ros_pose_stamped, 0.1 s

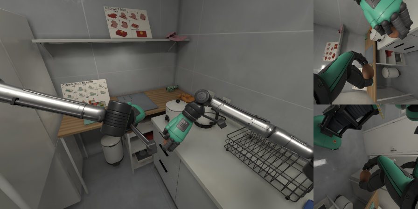R 474 -58 1152, 38 31 -87, -81 56 -16, 38, tips 15 18 125, 23 70 125, 6 73 125, -10 43 56, -22 42 51. L 478 101 1234, 42 43 -80, -84 53 -16, 49, tips 16 -13 124, 23 -79 125, 6 -77 125, -10 -43 56, -22 -42 51. Base. Head 0 28. Camera 92 0 1533, 88 0 -47, 0 -100 0
right_pose: {position: {x: 0.4741, y: -0.0575, z: 1.1520}, orientation: {x: -0.468, y: 0.846, z: 0.046, w: 0.251}}
right_gripper: {position: 0.0381}
right_thumb: {thumb_x: 0.0153, thumb_y: 0.0182, thumb_z: 0.1246}
right_index: {index_x: 0.0231, index_y: 0.0695, index_z: 0.1253}
right_middle: {middle_x: 0.0060, middle_y: 0.0731, middle_z: 0.1253}
right_ring: {ring_x: -0.0101, ring_y: 0.0426, ring_z: 0.0559}
right_little: {little_x: -0.0220, little_y: 0.0421, little_z: 0.0513}
left_pose: {position: {x: 0.4784, y: 0.1013, z: 1.2339}, orientation: {x: -0.479, y: 0.819, z: 0.082, w: 0.304}}
left_gripper: {position: 0.0492}
left_thumb: {thumb_x: 0.0156, thumb_y: -0.0134, thumb_z: 0.1243}
left_index: {index_x: 0.0227, index_y: -0.0786, index_z: 0.1252}
left_middle: {middle_x: 0.0061, middle_y: -0.0766, middle_z: 0.1250}
left_ring: {ring_x: -0.0102, ring_y: -0.0426, ring_z: 0.0561}
left_little: {little_x: -0.0221, little_y: -0.0420, little_z: 0.0508}
base: {forward: 0.0000, left: 0.0000, turn_left: 0.000}
head: {pan: -0.001, tilt: 0.488}

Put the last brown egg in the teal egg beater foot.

right_pose: {position: {x: 0.4907, y: -0.0550, z: 1.0954}, orientation: {x: -0.534, y: 0.797, z: 0.045, w: 0.279}}
right_gripper: {position: 0.0229}
right_thumb: {thumb_x: 0.0152, thumb_y: 0.0293, thumb_z: 0.1227}
right_index: {index_x: 0.0226, index_y: 0.0671, index_z: 0.1246}
right_middle: {middle_x: 0.0060, middle_y: 0.0650, middle_z: 0.1232}
right_ring: {ring_x: -0.0102, ring_y: 0.0428, ring_z: 0.0555}
right_little: {little_x: -0.0216, little_y: 0.0421, little_z: 0.0514}
left_pose: {position: {x: 0.4517, y: 0.0766, z: 1.1782}, orientation: {x: -0.546, y: 0.799, z: 0.050, w: 0.249}}
left_gripper: {position: 0.0346}
left_thumb: {thumb_x: 0.0155, thumb_y: -0.0264, thumb_z: 0.1231}
left_index: {index_x: 0.0217, index_y: -0.0727, index_z: 0.1244}
left_middle: {middle_x: 0.0063, middle_y: -0.0706, middle_z: 0.1241}
left_ring: {ring_x: -0.0106, ring_y: -0.0421, ring_z: 0.0559}
left_little: {little_x: -0.0217, little_y: -0.0420, little_z: 0.0507}
